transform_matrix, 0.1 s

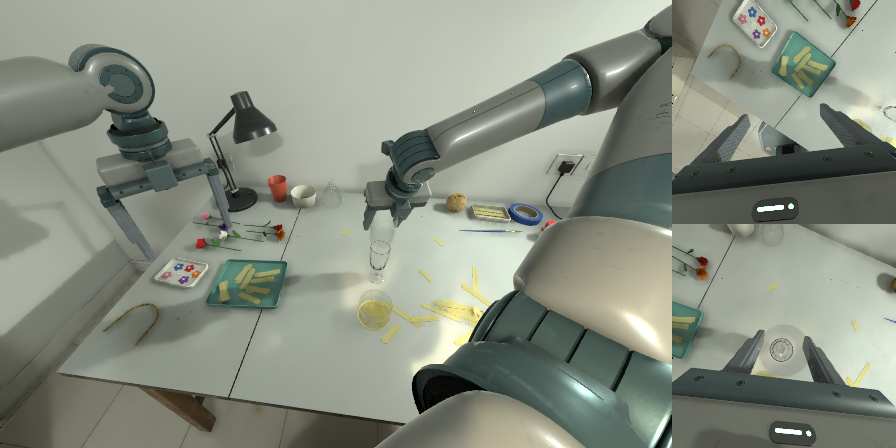R 449 -464 197, 37 -21 -91, -50 -87 0, 70. L 570 -57 299, 0 0 -100, 0 -100 0, 128. Camera 122 -55 623, 60 -47 -64, -62 -79 0
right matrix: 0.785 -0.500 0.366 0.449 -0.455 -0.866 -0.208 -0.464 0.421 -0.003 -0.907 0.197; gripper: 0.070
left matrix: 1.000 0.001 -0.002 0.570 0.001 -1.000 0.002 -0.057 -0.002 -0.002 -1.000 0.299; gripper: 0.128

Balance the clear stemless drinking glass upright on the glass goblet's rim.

right matrix: 0.786 -0.500 0.364 0.446 -0.455 -0.866 -0.206 -0.462 0.418 -0.004 -0.908 0.192; gripper: 0.060
left matrix: 1.000 0.001 0.000 0.570 0.001 -1.000 0.000 -0.057 0.000 0.000 -1.000 0.299
